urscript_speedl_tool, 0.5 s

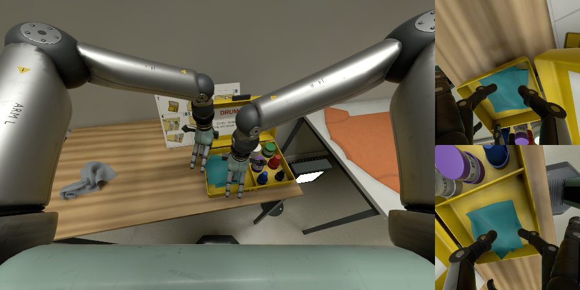R 70 543 285, -3 99 10, -10 10 -99, 36, tips 0 -28 145, 23 101 131, 0 26 147, -23 102 130. L -46 529 374, 1 100 -7, 33 7 94, 36, tips 0 28 145, 23 -102 130, 0 -26 147, -23 -103 129. Base. Head 0 52. Camera 647, 0 79 61, 100 0 0

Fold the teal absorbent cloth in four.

speedl(in_tool([0.012, -0.002, 0.020, 0.10, -0.08, 1.18]), a=5) # right
rq_move(183) # right
set_thumb([0.000, 0.000, 0.000]) # right
set_index([0.000, 0.000, 0.000]) # right
set_middle([0.000, 0.000, 0.000]) # right
set_ring([0.000, 0.000, 0.000]) # right
speedl(in_tool([-0.112, 0.062, 0.038, 0.07, -0.04, 1.18]), a=5) # left
rq_move(182) # left
set_thumb([0.000, 0.000, 0.000]) # left
set_index([0.000, 0.000, 0.000]) # left
set_middle([0.000, 0.000, 0.000]) # left
set_ring([0.000, 0.000, 0.000]) # left
set_base([0.000, 0.000, 0.000])
set_head([0.00, 0.00])
